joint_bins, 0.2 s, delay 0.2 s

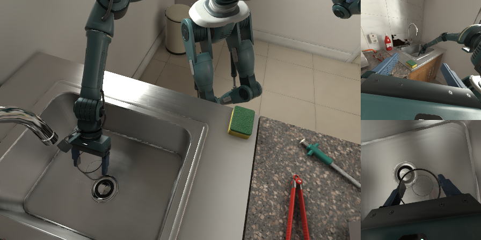R joints 44 81 -87 53 -74 25 13, 355 -757 702, 34 -32 -88, -68 -73 0, 86. L joints 40 38 -19 109 123 -69 125, 422 84 1094, -6 -100 -7, -99 7 -14, 110. Torso joints 336. Camera 683 -651 1367, -46 30 -84, 46 89 7

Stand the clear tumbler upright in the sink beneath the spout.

128 128 128 128 128 128 128 156 128 128 128 128 128 128 128 255 128
